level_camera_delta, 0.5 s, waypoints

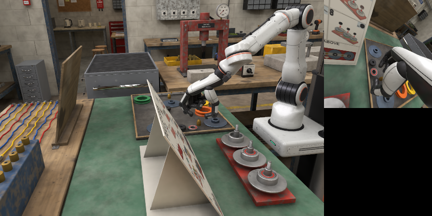R 142 429 952, 1 100 1, -91 0 42, 27, tips 23 33 156, 23 101 157, 9 62 105, -14 57 94, -30 55 84. Base. Camera 501, -1 37 93, 100 3 0

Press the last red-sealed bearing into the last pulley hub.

R489521516500505500502t500498500i500501500m500500500r500500500l500500500 B500500500
